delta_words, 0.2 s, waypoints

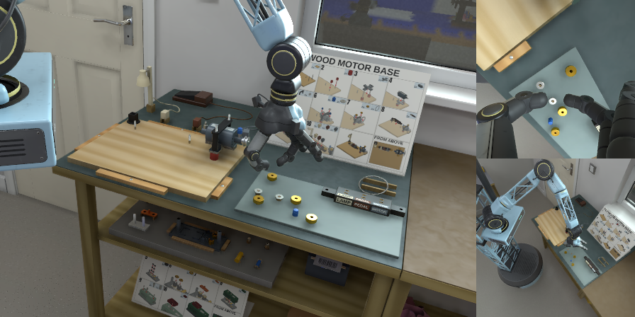R 131 544 976, -1 100 4, 85 -1 53, 26, tips 0 -26 157, 30 121 160, 0 24 160, -30 124 157. Base. Camera 615, 4 48 88, 100 -8 0

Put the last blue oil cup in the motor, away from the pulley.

R right 25 down 12 near 47 tipnear 1 cw 12 close 1t500500500i500504496m500500500r500500500 B500500500
